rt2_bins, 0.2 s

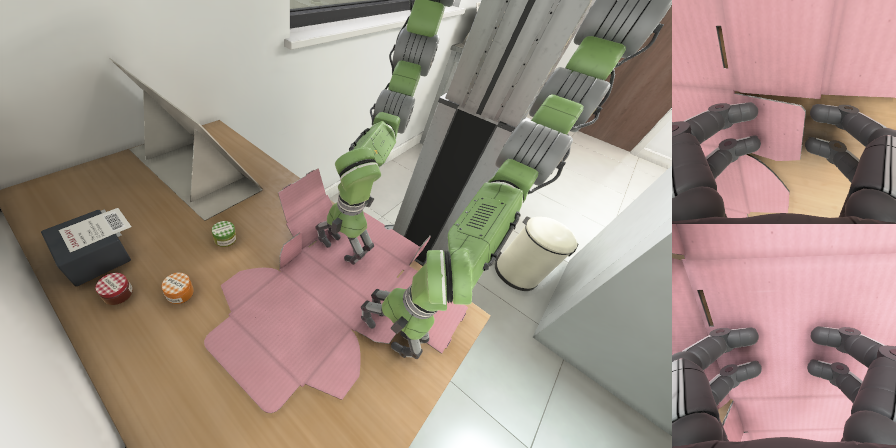R 534 -51 1, 1 1 -100, 1 100 1, 46, tips 19 -30 131, 18 32 130, -18 31 131, -18 -31 131. L 641 156 2, 0 -17 -99, 1 98 -17, 45, tips 18 30 130, 18 -31 131, -18 -31 131, -18 30 130. Base. Camera 981 202 619, -59 -37 -72, -63 77 11

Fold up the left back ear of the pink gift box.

0 128 128 128 128 128 128 139 127 127 128 128 128 128 128 128 128 128 128 128 128 122 128 127 128 128 163 128 128 128 128 128 128 128 128 128 128 128 128 128 128 128
